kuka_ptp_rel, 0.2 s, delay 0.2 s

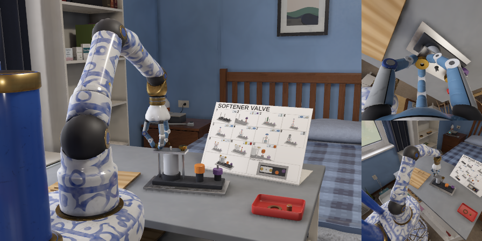R joints -21 39 -17 84 13 59 76, 583 92 158, 0 0 -100, 25 -97 0, 23, tips 0 -18 146, 17 10 146, -18 10 146. Torso joints 565. Base. Camera -644 -573 510, 89 42 -19, 42 -91 -2

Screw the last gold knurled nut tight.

PTP_REL {A1 -3.67, A2 1.33, A3 -5.75, A4 -0.43, A5 3.94, A6 1.33, A7 22.87}
GRIP(7.9)
